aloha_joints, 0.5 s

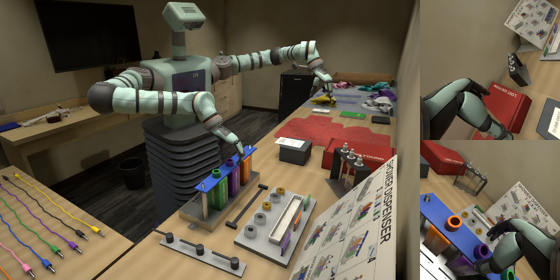R joints 80 66 -76 115 76 -70 83, 518 -157 166, -2 2 -100, 97 24 -2, 52, tips 13 8 104, 20 72 105, 5 73 105. L joints 75 81 -54 98 100 -77 55, 569 328 282, 0 0 -100, -100 10 0, 55, tips 13 8 104, 13 -83 106, 5 -37 62. Torso joints 255. Base. Camera 1030 -656 544, -71 58 -40, 65 76 -6
[1.305, 1.412, -0.951, 1.712, 1.745, -1.349, 0.952, 0.69, 0.013, 0.008, 0.104, 0.013, -0.083, 0.106, 0.005, -0.037, 0.062, 1.402, 1.146, -1.321, 1.999, 1.328, -1.227, 1.447, 0.65, 0.013, 0.008, 0.104, 0.020, 0.072, 0.105, 0.005, 0.073, 0.105, 0.255, 0.000, 0.000, 0.000]

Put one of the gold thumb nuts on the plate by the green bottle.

[1.304, 1.411, -0.951, 1.712, 1.743, -1.348, 0.951, 0.69, 0.013, 0.008, 0.104, 0.013, -0.087, 0.104, 0.005, -0.037, 0.061, 1.458, 0.952, -1.322, 1.620, 1.410, -1.134, 1.163, 0.66, 0.013, 0.006, 0.104, 0.020, 0.072, 0.105, 0.005, 0.072, 0.105, 0.256, 0.000, 0.000, 0.000]
